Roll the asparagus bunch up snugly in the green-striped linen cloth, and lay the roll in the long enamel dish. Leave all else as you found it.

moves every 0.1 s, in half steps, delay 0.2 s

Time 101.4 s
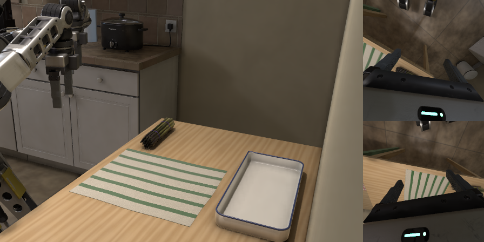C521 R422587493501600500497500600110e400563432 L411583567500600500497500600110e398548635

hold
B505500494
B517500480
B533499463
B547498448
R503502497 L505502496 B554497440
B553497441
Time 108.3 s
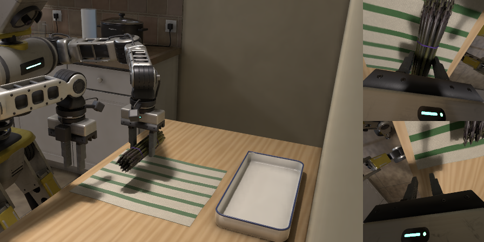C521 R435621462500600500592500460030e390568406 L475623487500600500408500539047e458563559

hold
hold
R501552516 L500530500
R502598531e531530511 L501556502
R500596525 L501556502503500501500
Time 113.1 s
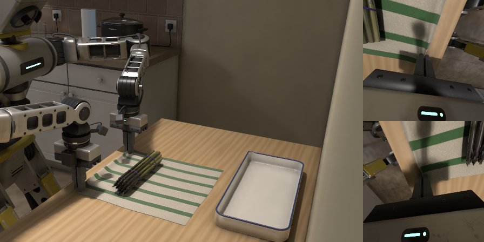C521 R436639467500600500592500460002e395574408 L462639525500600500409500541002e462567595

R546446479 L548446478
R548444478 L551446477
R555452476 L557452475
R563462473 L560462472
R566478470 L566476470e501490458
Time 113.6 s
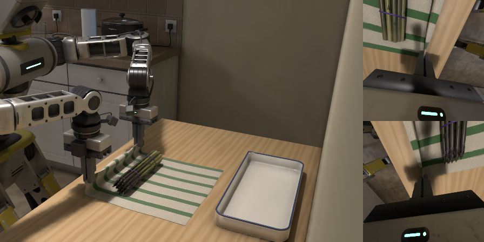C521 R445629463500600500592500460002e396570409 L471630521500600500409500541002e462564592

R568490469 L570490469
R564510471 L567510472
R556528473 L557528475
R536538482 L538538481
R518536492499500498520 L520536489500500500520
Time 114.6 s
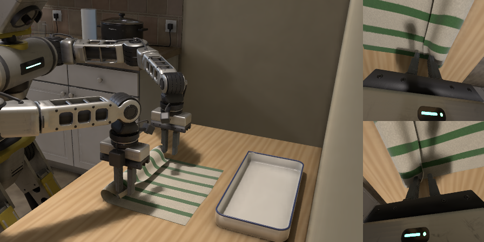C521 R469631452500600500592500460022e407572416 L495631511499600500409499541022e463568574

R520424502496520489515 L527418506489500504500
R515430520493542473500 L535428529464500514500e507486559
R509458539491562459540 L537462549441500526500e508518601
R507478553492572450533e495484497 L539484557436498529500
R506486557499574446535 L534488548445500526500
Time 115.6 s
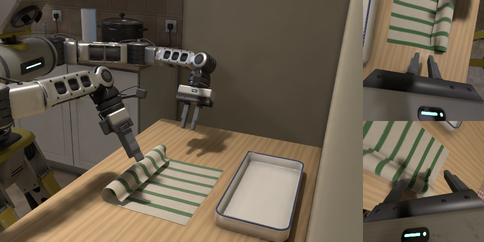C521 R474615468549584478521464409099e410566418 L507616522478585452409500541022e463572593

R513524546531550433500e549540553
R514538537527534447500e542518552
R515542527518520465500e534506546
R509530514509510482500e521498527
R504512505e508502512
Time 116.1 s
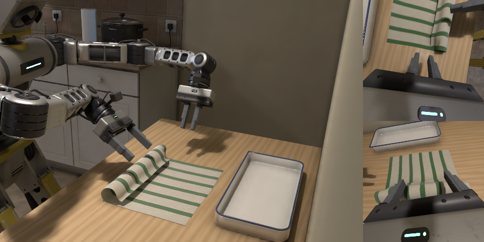C521 R476618481577554466463493407099e422575430 L507616522478585452409500541022e463572593

hold
hold
hold
hold
R505524496e504492507
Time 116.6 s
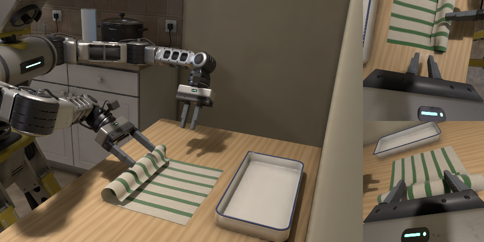C521 R477622483579550464459500409099e425575434 L507616522478585452409500541022e463572593

R515548493501498502500e511482513 Le498506501
R533544485e510476511
R548532478e505486503
R553536474
R553536474
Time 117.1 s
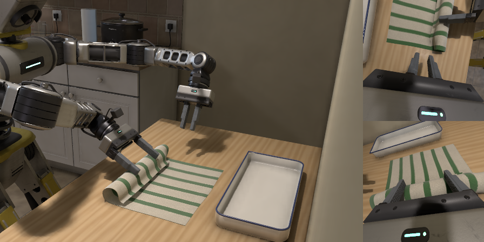C521 R482627482580548465459500409099e426571436 L507616522478585452409500541022e463573593

R555536474
R555536474501500504500
R555536474
R551534477e505514509
R533510485e504500507
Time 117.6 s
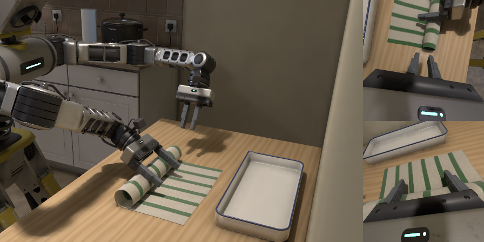C521 R497631474580549465459500409099e426572436 L507616522478585452409500541022e463573593

R503480497e499484496
R457446518e491468486 Le500504500
R412424541e489456487
R428446532
R472480511
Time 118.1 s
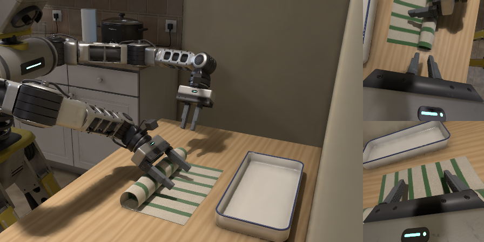C521 R501629473579551465460500409099e426570435 L508616522478585452409500541022e463573593

hold
hold
hold
hold
R500526500
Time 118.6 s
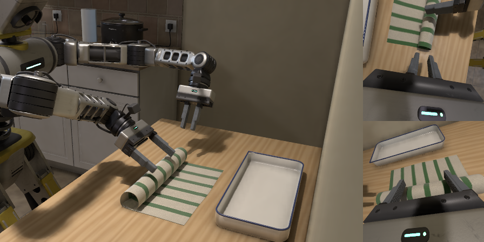C521 R492622477579550465460500409099e425566434 L507616522478585452409500541022e463574593

R503548501
R522546491
R541532483500500500500
R549532478
R553536476e504510507
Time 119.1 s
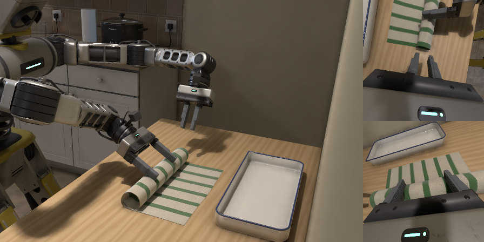C521 R494627476580549464459500409099e425570435 L507616522478585452409500541022e463574593

R553538476
R551538477
R552536479 L502500499
R548534480
R533508485
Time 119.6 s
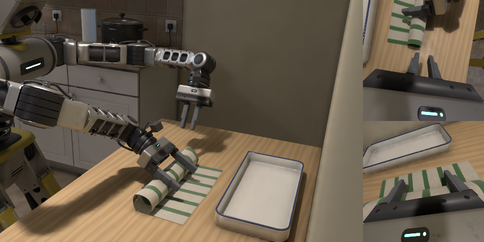C521 R509631469580548464459500409099e427572437 L507616522478585452409500541022e463574593

R506482498e499482498
R458448520e490460482 Le502498499
R414426541e480446471
R428446532
R474478511
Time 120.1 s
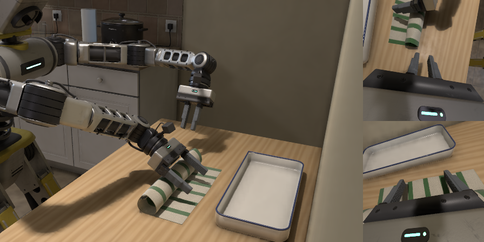C521 R512628468579550465459500409099e427570437 L508616522478585452409499541022e463574593

hold
hold
R495524504
R496548501
R520546489
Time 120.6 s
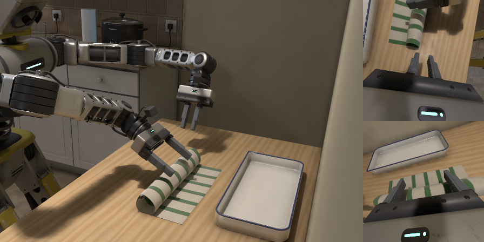C521 R503622472579550465459500409099e425565435 L507616522478585452409500541022e463573593

R546526479
R555528476
R558532473501498504500e509512516
R558534473
R559534474
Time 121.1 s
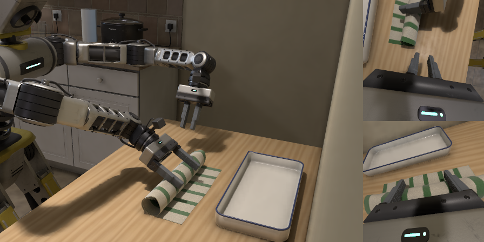C521 R511629469580548464459500409099e427571437 L507616522478585452409500541022e463573593

R557534475
R553526476
R535506484
R511482494
R466454513
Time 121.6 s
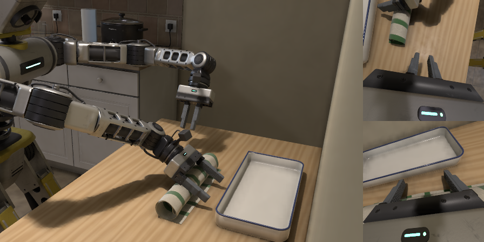C521 R527633462579550465460500409099e430575443 L507616522478585452409500541022e463573593

R421430536e479444461
R423442534e482450470
R463474516
hold
hold
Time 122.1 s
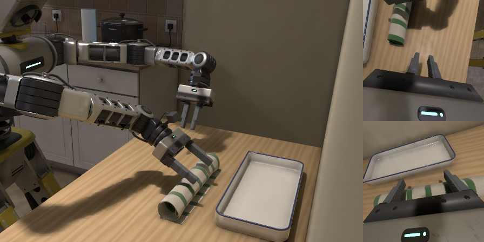C521 R516622467580550466460500408099e427566437 L507616522478585452409500541022e463573593

hold
hold
R499526498
R503548497500502500500
R527546487
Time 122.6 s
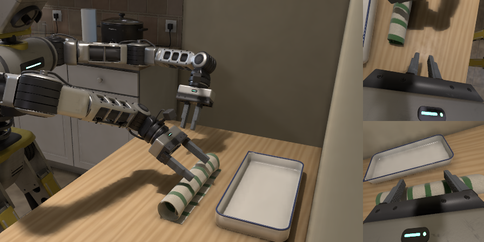C521 R515621467579550465460500408099e426566437 L507616522478585452409500541022e463573593

R551530477
R560532472
R556528473
R537510484
R513480496501498504500e503480503
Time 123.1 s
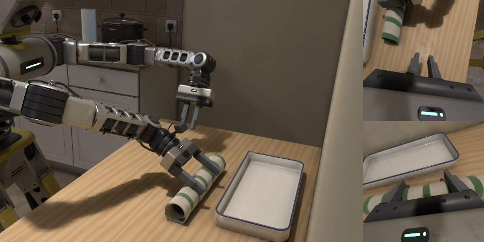C521 R525628462580549464459500409099e429573441 L507616522478585452409500541022e463573593

R483440506497496505500e490448482
R455412510490494509503e479428467
R427430501476482529500e467422458
R408464484463468548487e457424453
R398492470457460556500e450434451
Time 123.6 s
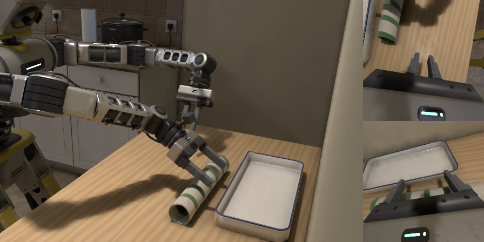C521 R525619461578552465461495408102e428565440 L507616522478585452409500541022e463574593

R394504465457456556491e447444454
R391508464462452557500e443452455
R391508464464450558495e441464456
R391508464468446557500e440484450
R390510464472446555500e438494451
